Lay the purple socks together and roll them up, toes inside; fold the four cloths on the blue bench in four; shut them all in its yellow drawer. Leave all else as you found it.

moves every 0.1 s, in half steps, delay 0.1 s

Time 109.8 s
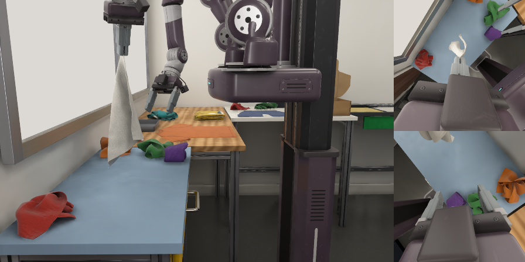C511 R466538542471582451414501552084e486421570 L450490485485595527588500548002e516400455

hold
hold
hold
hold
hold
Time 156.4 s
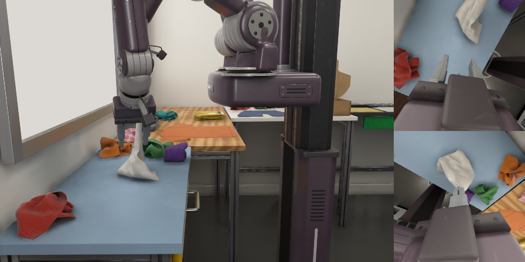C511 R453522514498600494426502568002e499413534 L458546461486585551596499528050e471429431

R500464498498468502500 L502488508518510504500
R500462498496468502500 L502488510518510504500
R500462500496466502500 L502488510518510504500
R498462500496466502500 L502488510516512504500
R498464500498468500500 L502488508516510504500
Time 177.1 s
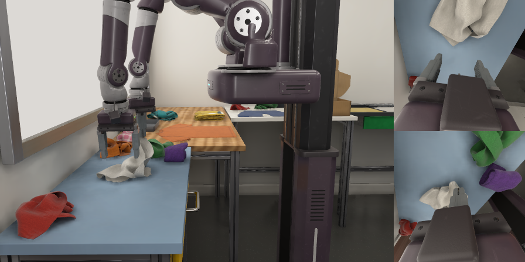C511 R452558532499600500583500556002e476435536 L445562480500599513600500498080e463438467

hold
hold
hold
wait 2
L502498498
hold
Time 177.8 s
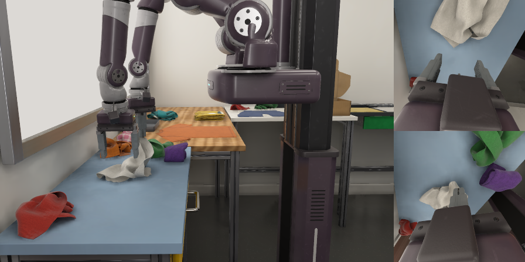C511 R452558531499600500583500556002e476435536 L445562480500599514600501498080e463438468

hold
hold
R502492510500498500500 L504498504
R504486522500496500500 L504498510
R504482532500494500500 L504498514
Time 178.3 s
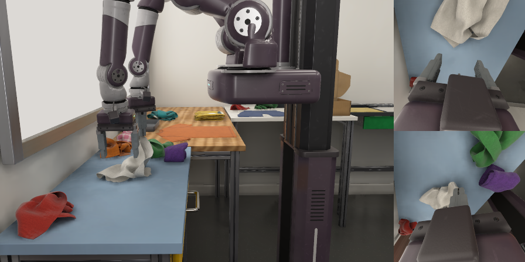C511 R452556534499600500582501557002e477434538 L445562481500599514600500499080e463438468

R507478538500492498500 L504496518
R507476540500490498500 L504496518
R505476540502490500500 L504496518
R505478538502492500500 L504496518
R505476538500492500500 L504496516500500498500
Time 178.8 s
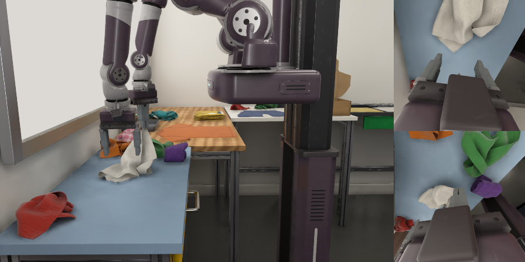C511 R453551544500600500577500564002e480429545 L446561486500599514600500499080e464437472

R507476540500492498500 L504496516
R505476540502492498500 L504496516
R504482532502492500500 L504498512
R504488520 L502498508
R502492508500498500500 L502498504
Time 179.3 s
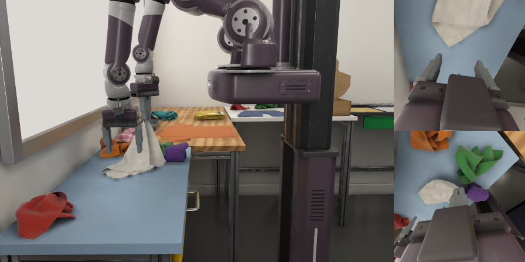C511 R453546554500600500572500569002e483425551 L446560490501599514600500499080e465437475

hold
hold
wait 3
R504498498
hold
hold
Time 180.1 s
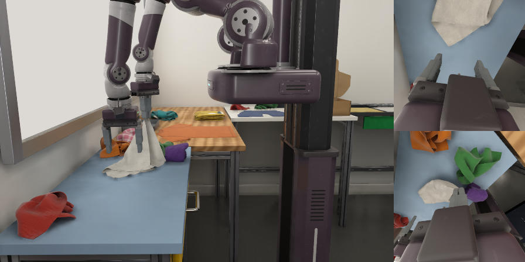C511 R454545554500600500572500569002e483425551 L446560490501599514600500499080e465437475

hold
R502500500500492500500 L510504510498508502494
R502500500500484500500 L518510522496514502500
R502500502500478500500 L527514534496520500500
R502500502500474500500 L531516540496524500494
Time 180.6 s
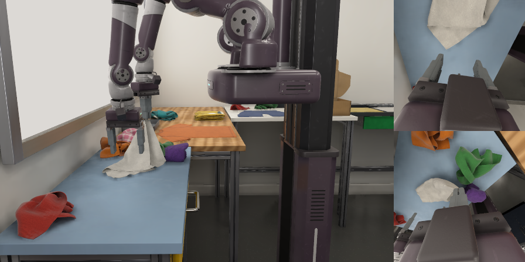C511 R453546554500600500564500577002e483425551 L449563495501599512599500489074e466439480

R502500500500472500500 L533518542496524502500
R500500500500472500500 L533516542494524502494
R500502500500472500500 L533516542494524502500
R502502500500472500500 L529516540496524502494
R502500500500478500500 L522514532498520502500
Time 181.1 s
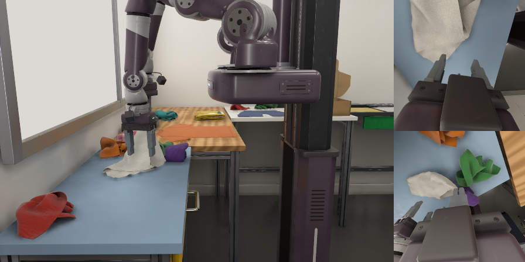C511 R453546555500600500542500591002e482426551 L458568506502600506594500467056e471443493

R502498500500486500500 L516508522498514500494
L510502510
R502498498502498502500
hold
R502498498500500500500
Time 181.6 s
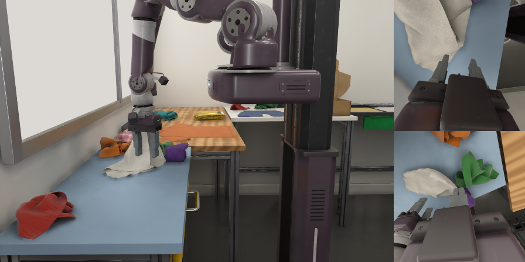C511 R453546555500600501536500593002e482426551 L460569510502600505592500461050e473444496

hold
hold
L496506506500496502494
L492516512500490500500
L486524516502486500494
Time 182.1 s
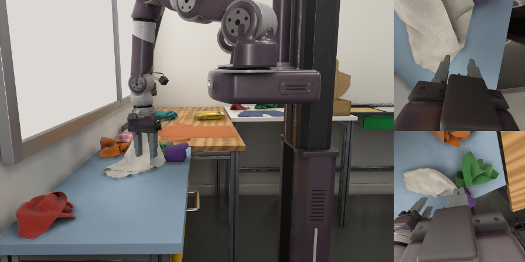C511 R453546555500600500536500593002e482426551 L459571511502600505593500464044e472447497

L482528520502482500500
L484530520502482500494
L488530518502484500500
L494526510502490502494
L498518502
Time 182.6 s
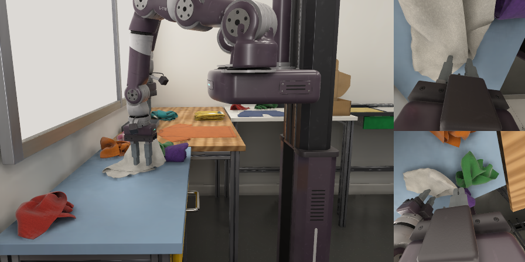C511 R453547555500600500536500593002e482426551 L455579516501600506597500478026e470455499

L500508498500500500497
L502502498
hold
hold
hold
L502502498
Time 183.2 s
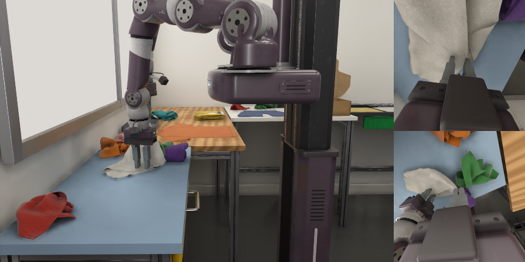C511 R453546555500600500536500593002e482426551 L455581516501600506597500478023e470457500

L502508500
L502510500
L502506498
L502504498
hold
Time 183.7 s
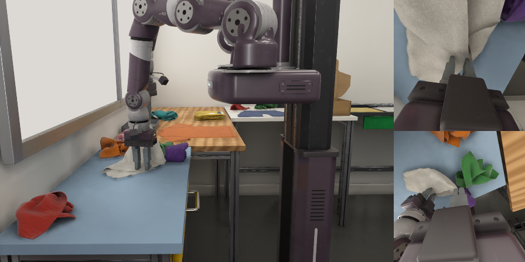C511 R453546555500600500536500593002e482426552 L455582516501600506597500478023e470458500

L502502498
hold
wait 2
L502502498500500500494
hold
L502502498502500500494
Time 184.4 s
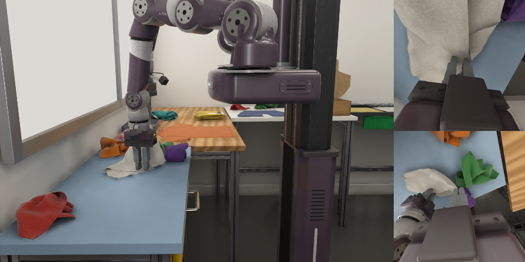C511 R453546555500600500536500593002e482426552 L455582516501600506597500478017e470458500

hold
L502502498500500500496
hold
R502498498 L502502498500500500497
hold
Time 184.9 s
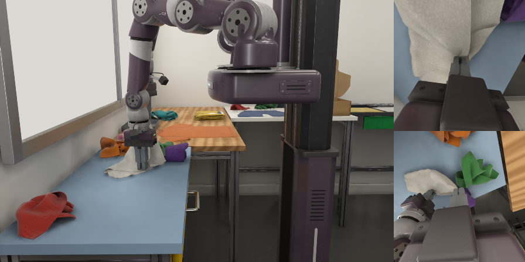C511 R453546555500600500536500593002e482426551 L455582516501600507597500478002e470458500

hold
hold
hold
L502504498500500500504
hold
L502502498
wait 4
L502492496502500500500
L504486494504500500500
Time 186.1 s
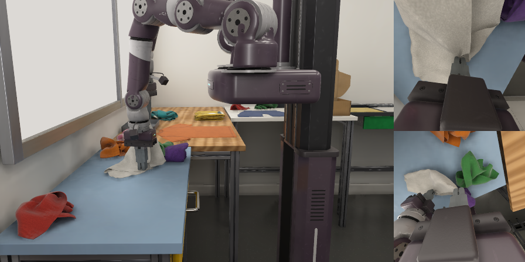C511 R453547555500600500536500593002e482426551 L455582516501600507597500478002e470458499

L504476492508500500500
L504468490510500498500
L504466488510500498500
L504468490510502498500
L504476492508502498500
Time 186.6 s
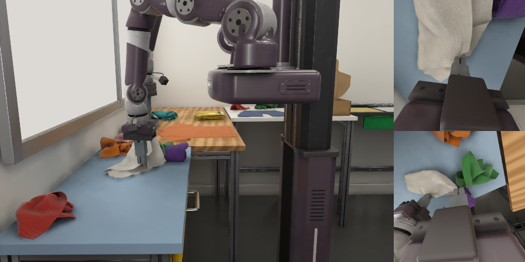C511 R453546555500600500536500593002e482426551 L455574514503599515597501477002e469450494

L504484494504500498500
L502492496
L502496498
hold
hold
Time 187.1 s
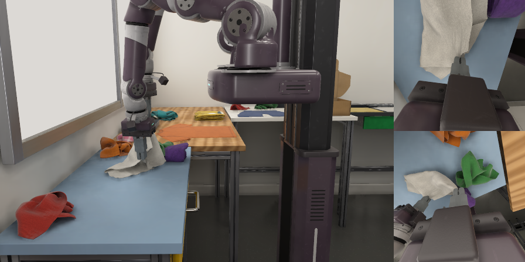C511 R453546555500600500536500593002e482426551 L455572513504599517597500477002e469448493

hold
hold
L502500496
hold
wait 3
R504490494500504500500 L504484490502498500500
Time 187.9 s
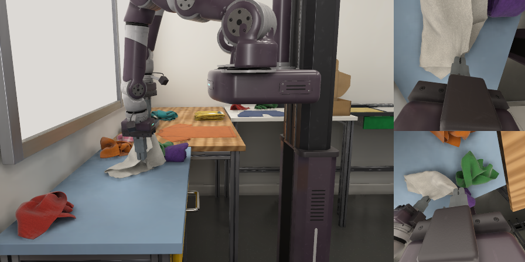C511 R453546555500600500536500593002e482426551 L455572513504599517597500477002e469449493

R506480488500508500500 L504468482
R508470480500512500500 L506454474502496500500
R508466478500516500500 L508448468502494500500
R508464478500518500500 L507446466502496498500
R508464478500518500500 L507446466502496498500
